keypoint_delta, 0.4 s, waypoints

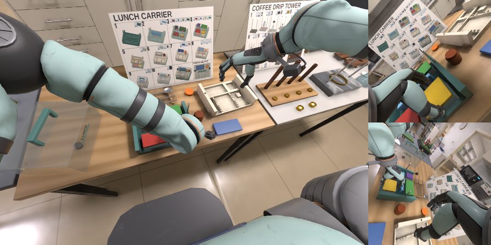R 171 296 330, 0 100 0, -90 0 44, 53, tips 13 6 105, 18 72 105, 4 72 105. L 8 463 233, 3 100 -1, 28 -2 -96, 50, tips 13 -5 105, 18 -67 105, 4 -67 106. Base. Camera 509, 5 86 51, 100 -6 0

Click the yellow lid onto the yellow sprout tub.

R500500500496500502504500498t500500500i500501500m499501500 L501500499502500491497500508t500504500i500495500m500495500 B500500500
